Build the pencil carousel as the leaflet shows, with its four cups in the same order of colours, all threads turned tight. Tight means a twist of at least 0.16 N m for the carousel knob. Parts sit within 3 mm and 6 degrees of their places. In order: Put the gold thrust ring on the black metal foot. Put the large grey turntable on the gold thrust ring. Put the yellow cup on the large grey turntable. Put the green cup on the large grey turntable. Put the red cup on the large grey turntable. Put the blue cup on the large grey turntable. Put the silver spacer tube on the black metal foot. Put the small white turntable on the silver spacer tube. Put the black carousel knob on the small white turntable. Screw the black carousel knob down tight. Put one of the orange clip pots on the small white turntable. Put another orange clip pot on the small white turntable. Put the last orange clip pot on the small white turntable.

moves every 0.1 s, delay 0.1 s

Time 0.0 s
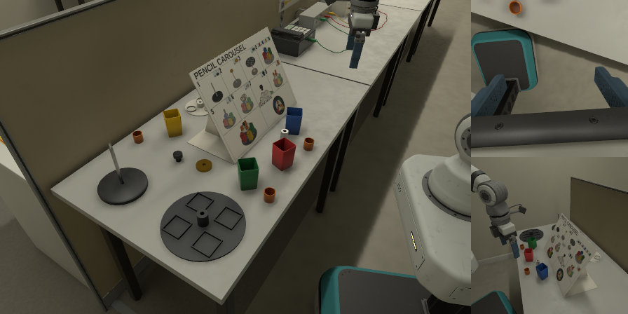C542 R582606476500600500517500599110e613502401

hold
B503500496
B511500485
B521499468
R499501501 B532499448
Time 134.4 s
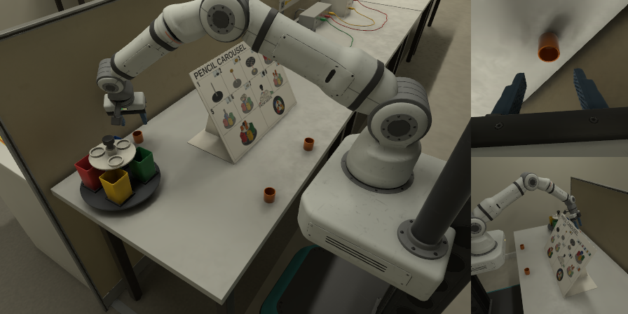C542 R417657469496592540400500490058e496556421

hold
hold
hold
R500510499
R500520499
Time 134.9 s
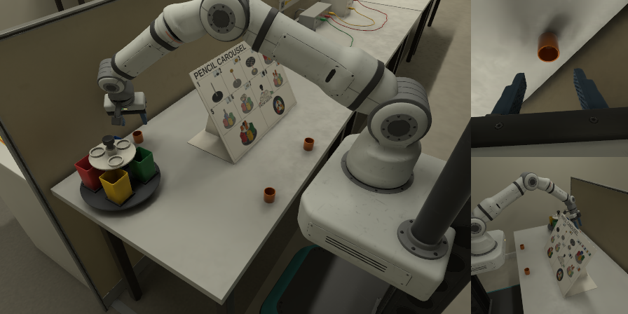C542 R418657469495592540400499490058e497555422

R500528499
R500528500
R500525500
R500520500501499500500
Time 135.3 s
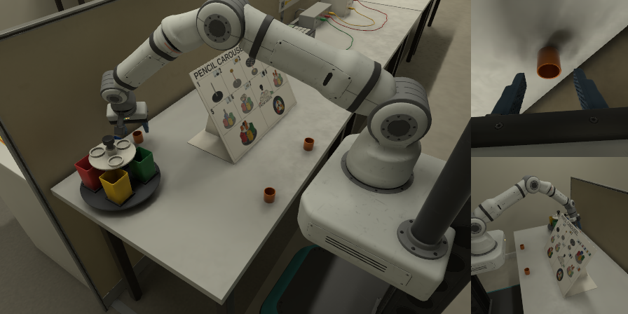C542 R418668468496592540400500490058e494563422

R500511500
R500504499500500500500
hold
hold
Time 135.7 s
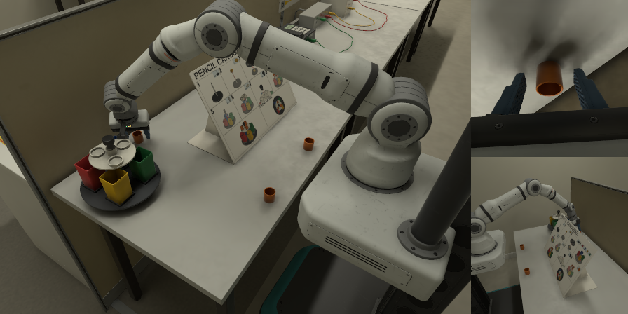C542 R417672468496591541401500490058e493565422

hold
R501500500500500500470
hold
hold
hold
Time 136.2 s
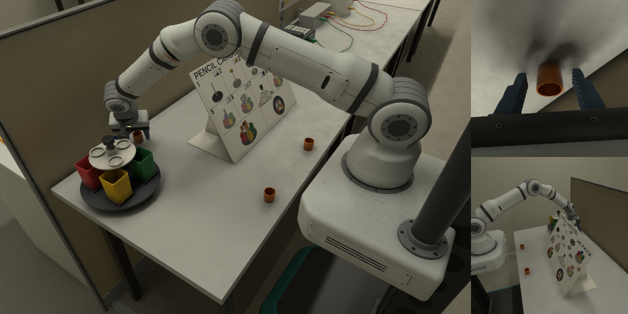C542 R418672468496591540401500490050e493565422

hold
hold
R500494500500500500494
R500485500
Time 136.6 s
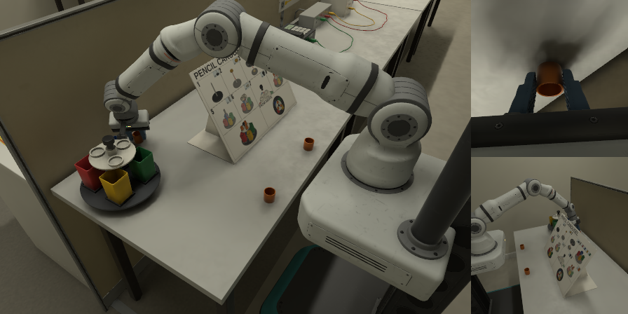C542 R417672468496591540401500490031e493565422

R501473496500503500500
R504464488500507500500
R506459479500511500500
R508458472500513500500
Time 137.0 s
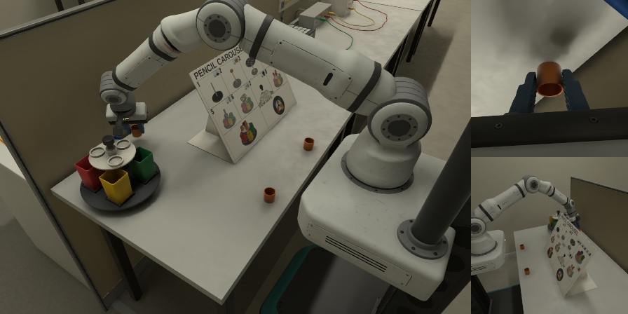C542 R418662467497591540400499494031e495558421

R508460467500514499500
R508463463500514499500
R508465460500515499500
R508466459500516500500
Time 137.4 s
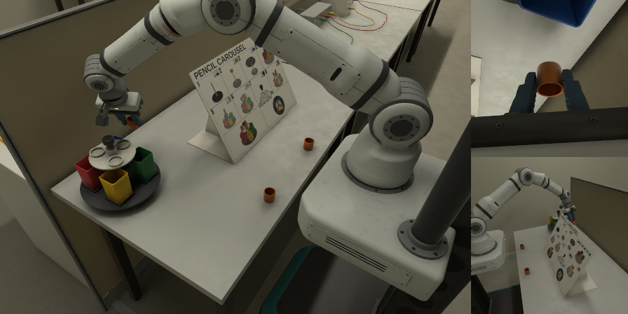C542 R421646454505591540401500513031e498548413

R508471458500516500500
R507478457500516500500
R505486461500513499500
R503493471500509499500
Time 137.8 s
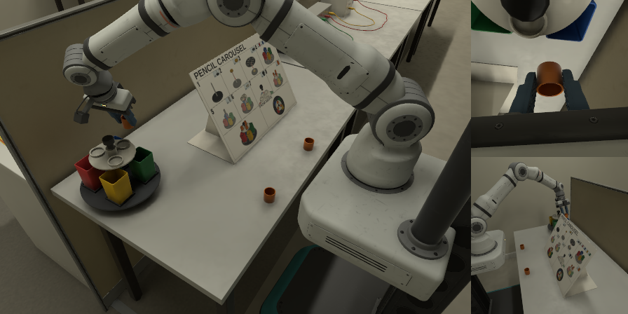C542 R424634437513591539406499534031e501542404

R502498482499506500500
hold
hold
hold
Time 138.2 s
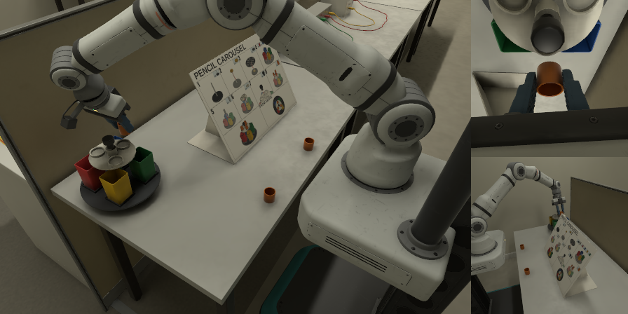C542 R425632428517591537410500543031e500542401

hold
R498503494
R495505489
R494507487
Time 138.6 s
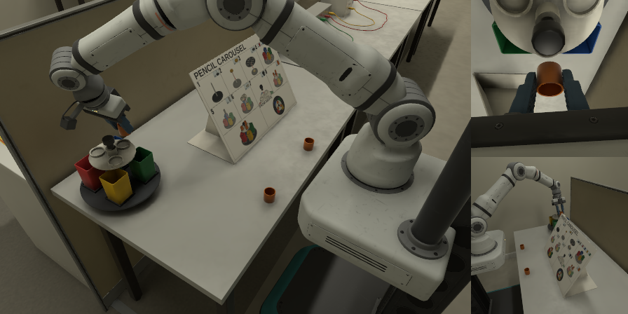C542 R425633427517592536410500543031e500542400

R495507490
R498507494
R499507497
R500508499
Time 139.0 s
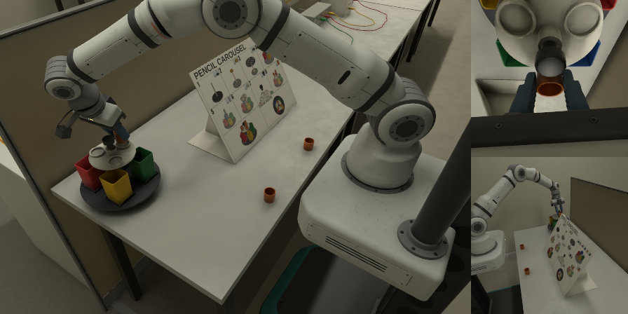C542 R423636424517592536410500543031e498545398

R500508500
R500508500
R500507501
R500505501
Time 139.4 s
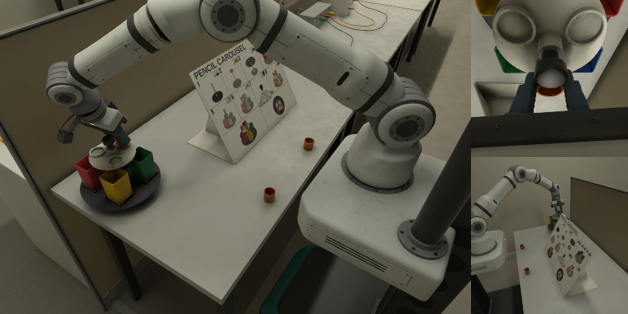C542 R423639424517592536410500543031e497547398

hold
hold
R501500500500500500513
hold
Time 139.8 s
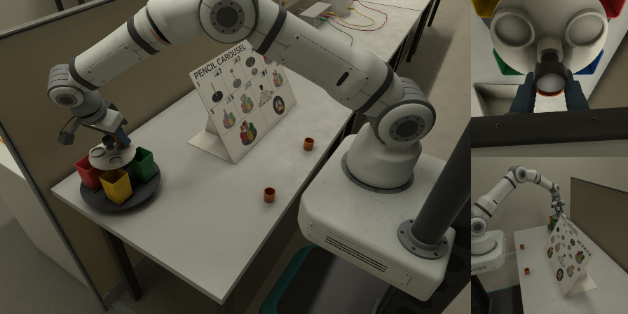C542 R423640424517592536410500543031e497547398

hold
R500499499
hold
hold
